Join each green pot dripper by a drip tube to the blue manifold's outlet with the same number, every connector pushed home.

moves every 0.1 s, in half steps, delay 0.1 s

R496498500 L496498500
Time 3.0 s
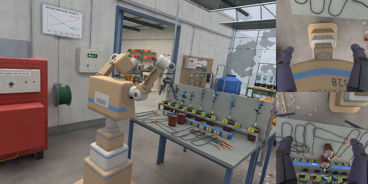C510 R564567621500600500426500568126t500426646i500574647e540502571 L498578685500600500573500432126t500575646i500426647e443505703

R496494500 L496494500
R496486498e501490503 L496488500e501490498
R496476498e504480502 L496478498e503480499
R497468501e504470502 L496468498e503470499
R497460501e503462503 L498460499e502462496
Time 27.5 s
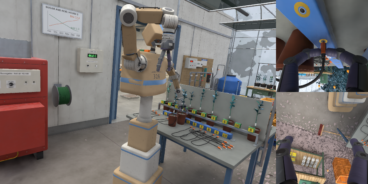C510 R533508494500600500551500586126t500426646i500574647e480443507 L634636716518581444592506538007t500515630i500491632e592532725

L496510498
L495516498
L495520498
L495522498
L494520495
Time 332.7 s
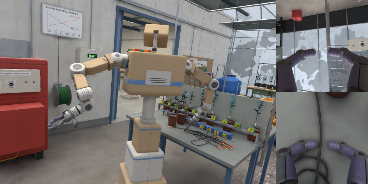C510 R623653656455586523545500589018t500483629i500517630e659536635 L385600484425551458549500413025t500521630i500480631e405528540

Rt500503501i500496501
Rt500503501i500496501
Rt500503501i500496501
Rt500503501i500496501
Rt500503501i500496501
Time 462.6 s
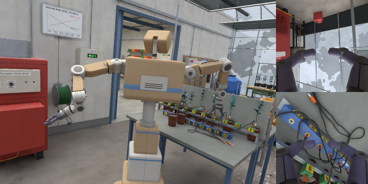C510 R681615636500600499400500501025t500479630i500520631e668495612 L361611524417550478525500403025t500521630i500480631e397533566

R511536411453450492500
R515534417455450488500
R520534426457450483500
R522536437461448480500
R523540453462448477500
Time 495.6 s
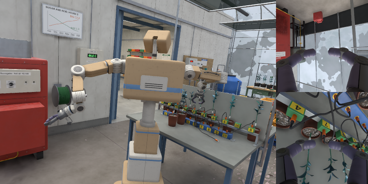C510 R659596703509587548402498521025t500479630i500521630e670521621 L361611524417550478525500403025t500521630i500480631e397533566

R532476389465466504500
R532494385464462502500
R527508385463460499500
R520520386466460498500
R515530388467462496500e497478483
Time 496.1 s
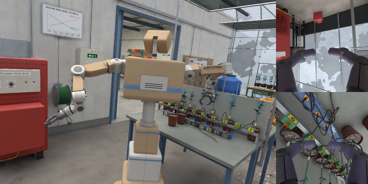C510 R667594672497598519401499489025t500479630i500520630e670503610 L361611524417550478525500403025t500521630i500480631e397533566

R512542389468462492500e498492495
R509550397467464490500
R509558401467468485500
R508566405468472483500
R508574409464476482500
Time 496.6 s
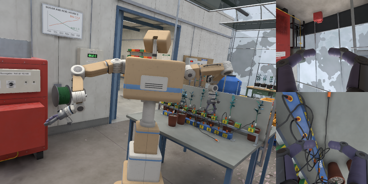C510 R670607642505599489410500457025t500479630i500520630e669501610 L361611524417551478525500403025t500521630i500480631e397533566

R507580416461480478500
R508588429459486473500
R506594437456492471500
R502580457459498475500e465634563
R499566473467502476500e456600579
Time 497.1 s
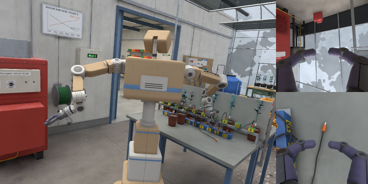C510 R673631620527586456416499446024t500479630i500520630e669528619 L361611524417551478525500403025t500521630i500480631e397533566

R502540495479502479500e462560566
R502516501
hold
hold
R499498502500500500500
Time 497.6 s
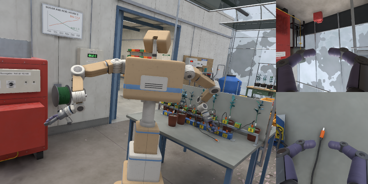C510 R673638618535576445416500446024t500479630i500520630e662543631 L361611524417551478525500403025t500521630i500480631e397533566

hold
hold
R509516484486502492500e478526525
R519534471474506484500e451556546
R521542472472506483500e433572551
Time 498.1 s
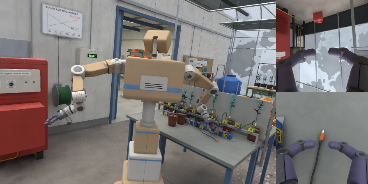C510 R675640615537570439415500447024t500479630i500520630e660545633 L361611524417551478525500403025t500521630i500480631e397533566

R518546475476506485500e420578547
R514542484487502490500e431560531
R507534494498500495500
R502526496
R501518498
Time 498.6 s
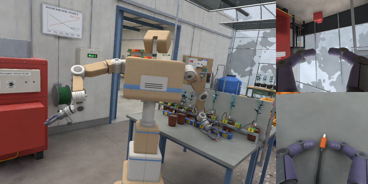C510 R678651610541557429413501451024t500479630i500520630e643562643 L361611524417551478525500403025t500521630i500480631e397533566

hold
R499502502
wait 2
Rt500504500i500496500
hold
Ri500496500
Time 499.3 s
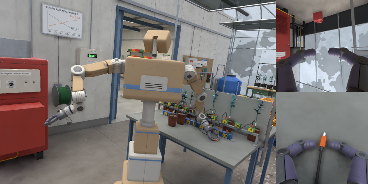C510 R678653610541557429413501450022t500481630i500519630e640564643 L361611524417551478525500403025t500521630i500480631e397533566

Rt500503500i500496500
Rt500503500i500496500
Ri500496500
Rt500503500i500496500
Rt500503500i500496500
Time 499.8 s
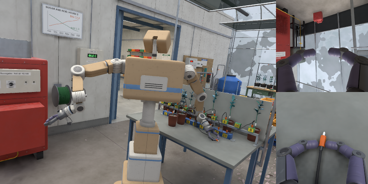C510 R678653610542557429413501450013t500485630i500514630e640564643 L361611524417551478525500403025t500521630i500480631e397533566

Rt500504500i500498500
Rt500507496i500488493
Rt500515489i500476482
Rt500520484i500469472
R500500500i500469473
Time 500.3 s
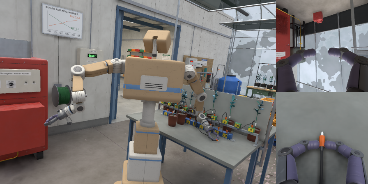C510 R678653610541557429413501450008t500488629i500512630e640564643 L361611524417551478525500403025t500521630i500480631e397533566

R501492498t500520485i500468472
R501484498
R504472495t500519486i500469474
R506466492t500516489i500472479
R505476494t500513492i500477484
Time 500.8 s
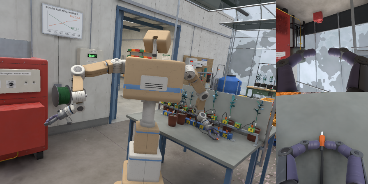C510 R679649610541558429413501450007t500488629i500512630e644561642 L361611524417550478525500403025t500521630i500480631e397533566

R502490496t500509494i500482488
Rt500509495
hold
R500496500500502500500
R497482497505514502500e523470497
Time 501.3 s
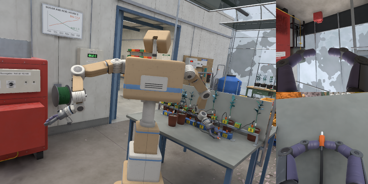C510 R679647609541558429413501450007t500487629i500511631e648558641 L361611524417551478525500403025t500521630i500480631e397533566

R494470493515530507500e549444489
R490470487522546510500t500511494i500481487e560432468
R490476483528558510500t500513492i500478484
R494480480532564506500t500515490i500475481
R496486480534562502500t500517488i500472477
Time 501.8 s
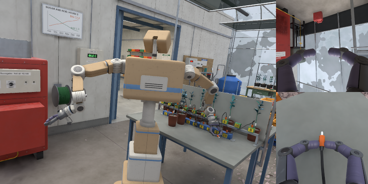C510 R676641606511572432401502486007t500488629i500511631e659545635 L361611524416550478525500403025t500521630i500480631e397533566

R500490480538562499500t500519486i500470474
R507492479539562496500t500521484i500468470
R517490481539560491500
R525484487541556486500
R536468494545552478500
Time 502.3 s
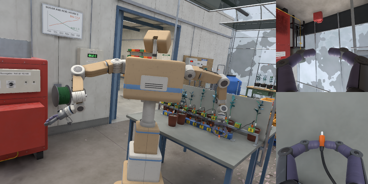C510 R678640601485591462409502541007t500488629i500511630e670527616 L361611524416550478525500403025t500521630i500480631e397533566

R545448503545548474500
R556430516544544469500
R564418529542540466500
R570414540534534467500e484426453
R572422550526528470500e483444460
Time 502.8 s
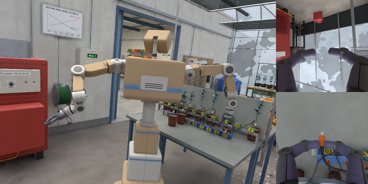C510 R693624606504600503433500575007t500488629i500511631e670503604 L361611524416550478525500403025t500521630i500480631e397533566

R573432557524524471500t500519486i500469472e486460476
R578438566521522472500e490474487
R580448571519520473500t500520485i500468470
R585460575518518471500
R586482576519512467500t500519486i500469472
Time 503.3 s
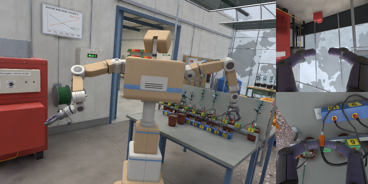C510 R715607623532593519451499587007t500488629i500511631e667493598 L361611524417550478525500403025t500521630i500480631e397533566

R583502574519508462500t500516489i500472477
R569520562518506464500t500519486i500470476
R549530542515502472500t500521484i500468472
R527522523508500482500t500522483i500467470
Ri500466470
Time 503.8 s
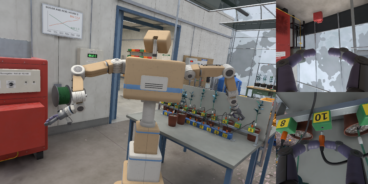C510 R734610639557576530455499590007t500488629i500512631e670506604 L361611524416550478525500403025t500521630i500480631e397533566

Rt500522483
Rt500521484i500467472
Rt500519487i500471477
Rt500516490i500475482
Rt500512493i500479487
Ri500480487
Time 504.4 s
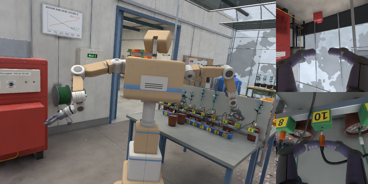C510 R734611639559575530455499589007t500488630i500512632e670508605 L361611524416550478525500403025t500521630i500480631e397533566

hold
R499498502
R499500502
R497504501
R496506500
R497506501
R499506502
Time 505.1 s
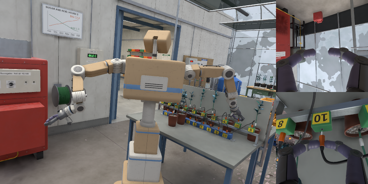C510 R734612639559575530455499589007t500488630i500511632e671509605 L361611524416550478525500403025t500521630i500480631e397533566

R499506502
R499504502
R497504501
R497506501
Rt500515490i500476483
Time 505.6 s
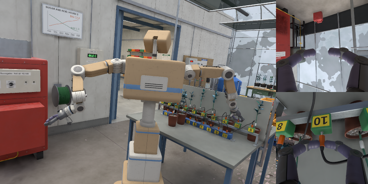C510 R734614639559575530455499589007t500488630i500511632e671510606 L361611524417551478525500403025t500521630i500480631e397533566

Rt500517489i500473480
Rt500519486i500470476
Rt500521484i500468472
Rt500523482i500465468
hold
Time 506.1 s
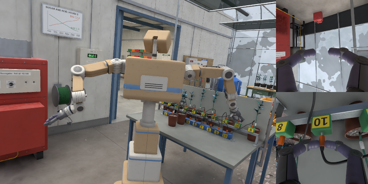C510 R733614639559575530455499589007t500488630i500512632e671510606 L361611524417551478525500403025t500521630i500480631e397533566

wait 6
R500512504
R502522505
R502530505
R500536504
R500538504
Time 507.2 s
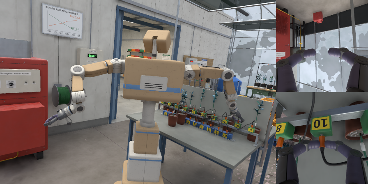C510 R734616639559575530456499590007t500488630i500512631e671513608 L361611524417551478525500403025t500521630i500480631e397533566

R499536506
hold
hold
hold
R500530504
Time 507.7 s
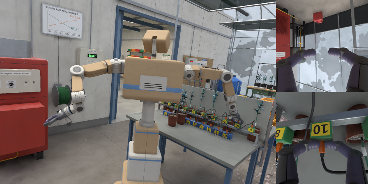C510 R734619639560574530456499590007t500488630i500512631e671516609 L360611524417551478525500403025t500521630i500480631e397533566

R500534504
R499536506
hold
hold
R498518504t500513493i500479488
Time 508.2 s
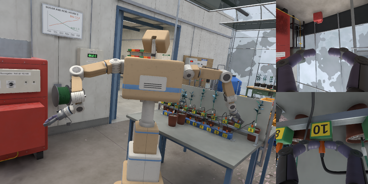C510 R734619639560574530456499590007t500488629i500512630e671517610 L360612524417551478525500403025t500521630i500480631e397533566

R498504504t500500501i500499500
R499500502t500498500i500501500
R499498502501500498500t500495500i500504500
R498490504508500486500t500493500i500506500
R500480504513500475500t500494501i500506501
